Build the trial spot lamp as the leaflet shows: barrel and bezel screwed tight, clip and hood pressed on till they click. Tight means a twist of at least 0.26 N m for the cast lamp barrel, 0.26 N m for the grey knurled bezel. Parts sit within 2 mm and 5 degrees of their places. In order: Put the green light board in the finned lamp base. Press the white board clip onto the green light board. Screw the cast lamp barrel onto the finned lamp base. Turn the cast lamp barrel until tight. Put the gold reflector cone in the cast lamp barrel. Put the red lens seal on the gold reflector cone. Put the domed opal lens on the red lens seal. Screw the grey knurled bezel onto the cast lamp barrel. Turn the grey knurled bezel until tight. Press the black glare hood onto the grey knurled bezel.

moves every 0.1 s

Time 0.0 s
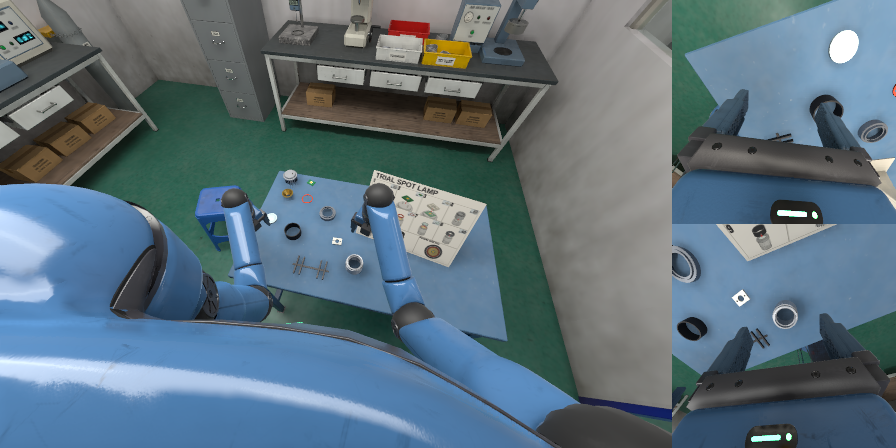C558 R526674347499600504586503449094e544641271 L420695363499600508563494577094e445649283

hold
R504500498501500499500
R509500495502501498500
R518500491505502496500
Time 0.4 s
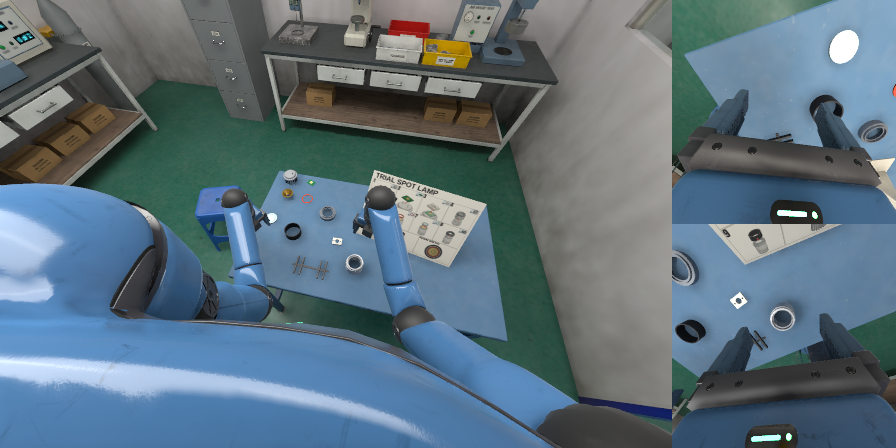C558 R529674346501600507585502448094e545642269 L420695363499600508563494577094e445649283

R528500488508502493500
R538500483511503490500
R546500479513504488500
R550499477514505487500
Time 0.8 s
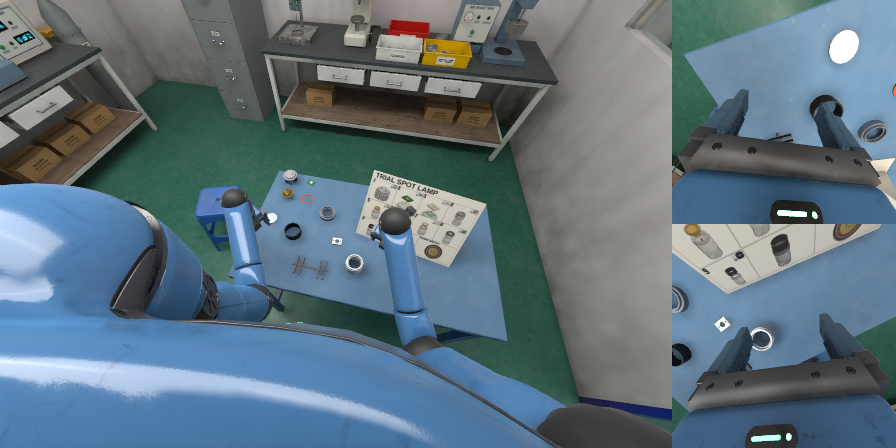C558 R547674338517596524583499444094e549648254 L420695363499600508563494577094e445649283

R551499477515505487500
R551499476516504487500
R551499476516504487500
R551498477516504488500
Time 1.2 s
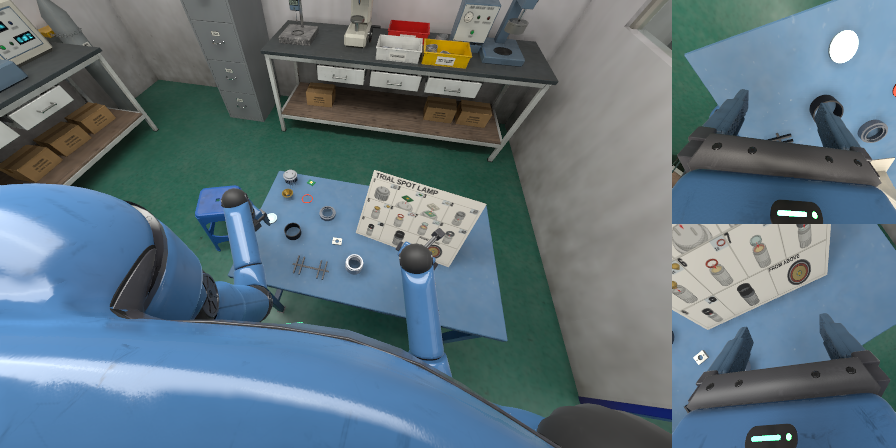C558 R570673328536582543578498438094e554651230 L420695363499600508563494577094e445649283

R551498477516504488500
R543498479514503490500
R532498484511502492500
R522499490508502494500
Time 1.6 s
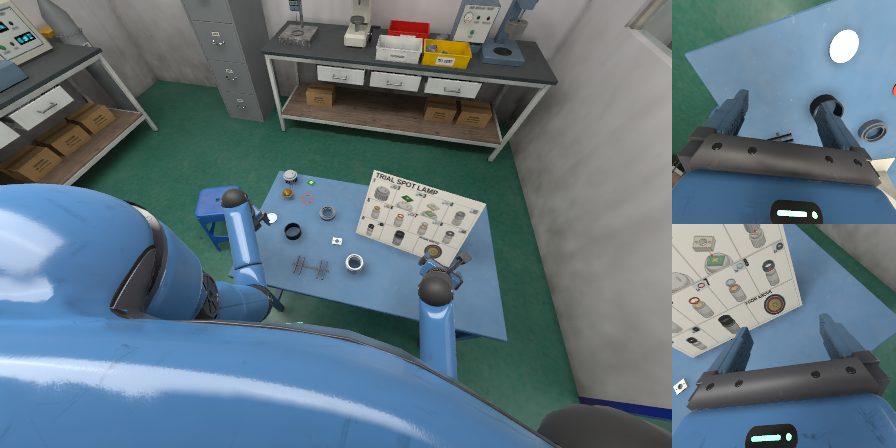C558 R585672320547569555576500435094e552649210 L420695363499600508563494577094e445649284

R513500494505501496500
R507500497
hold
hold
hold
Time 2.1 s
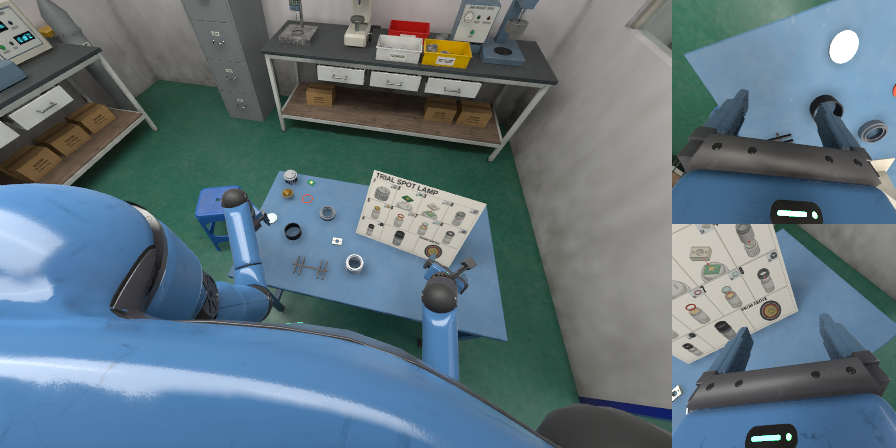C558 R589672318550564558576500434094e551648206 L420695363499600508563494577094e445649283

B500502497
B500509490
B500518479
B500527469
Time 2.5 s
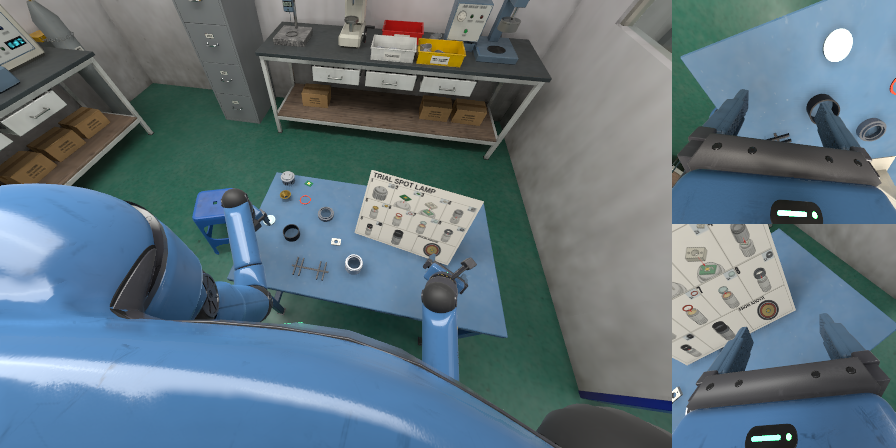C558 R589673319550565558575500434094e550648207 L419694364499600508563494577094e443649284

B501534461
B501541454
B502545448
B502549443
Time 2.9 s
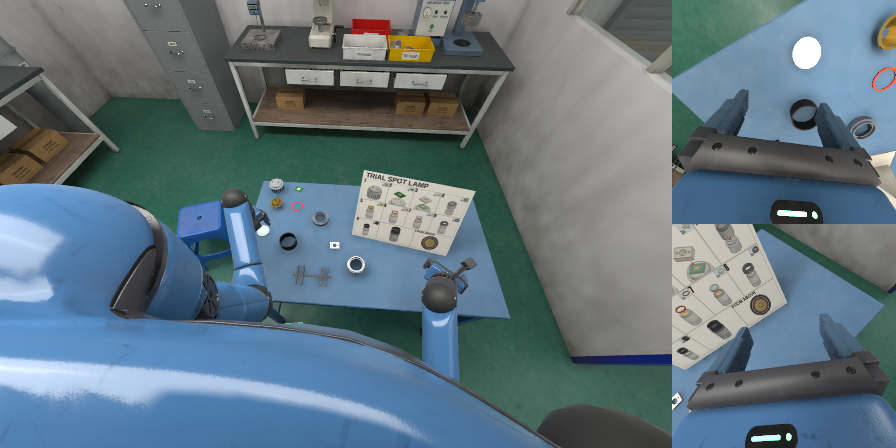C558 R589672318550564558576500434094e552648206 L420695363499600508563494577094e445649284

B503551440
B502551440
B502549442
B502547445
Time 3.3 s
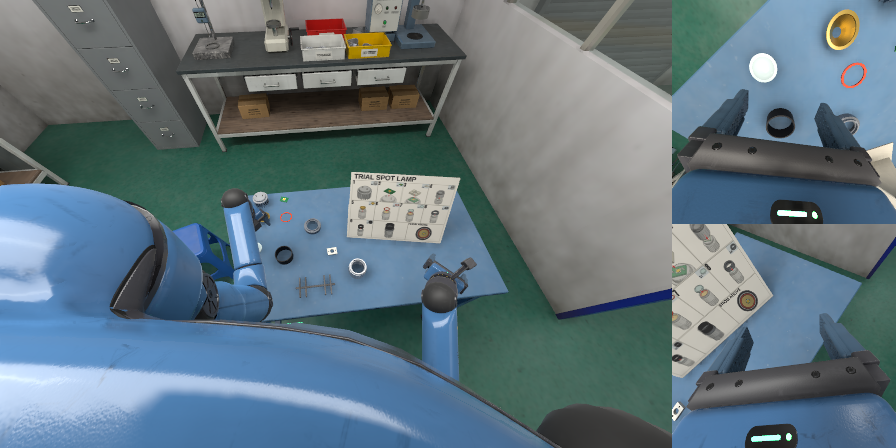C558 R589672318550564558576500434094e552648206 L420695363499600508563494577094e445649283

B502544449
B501538456
B501531464
B500522473
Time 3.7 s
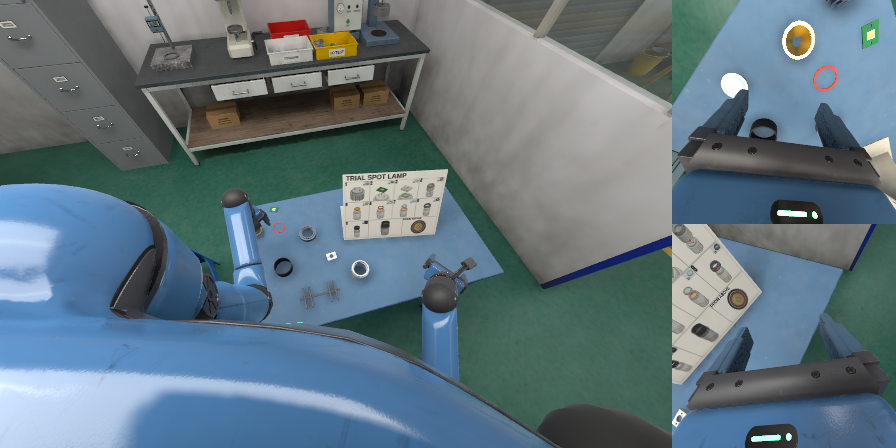C558 R590672318550564558576500434094e553648206 L421695363499600508563494577094e446649283

B500514483
hold
hold
hold
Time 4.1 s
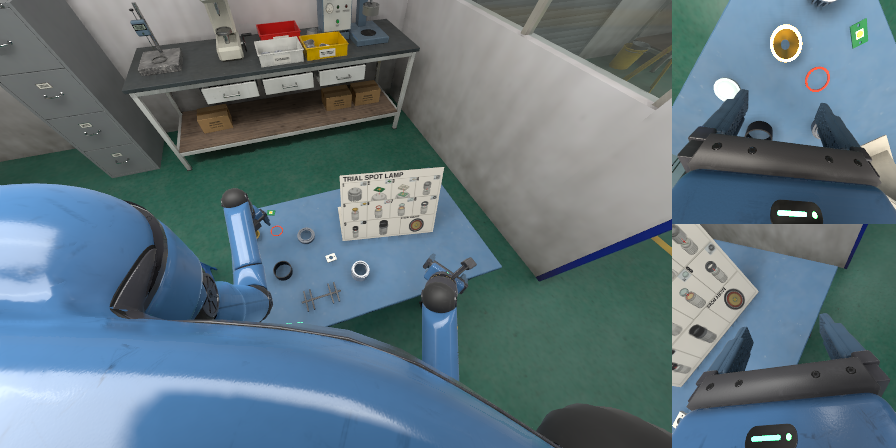C558 R590672318550564558576500434094e552648206 L420695363499600508563494577094e446649283

hold
L499500500
hold
hold
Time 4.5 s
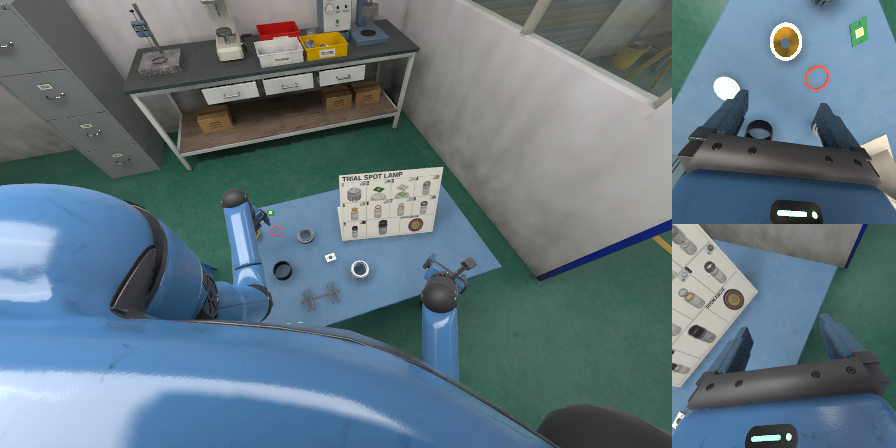C558 R589672318550564558576500434094e551648206 L420695363499600508563494577094e445649283

hold
hold
hold
R500502500 L500502500
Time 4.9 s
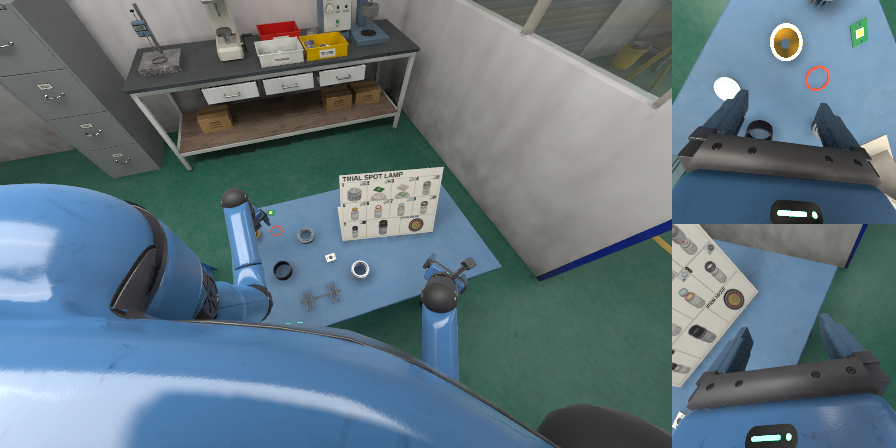C558 R589672318550564558575500434094e551648206 L420695363499600508563494577094e445649283

R500508500e500509500 L500509500e500509500
R499517500e500518500 L499517500e500518500
R499522500e500522500 L500522500e500522500
R500524500e500521499 L500523500e500521500
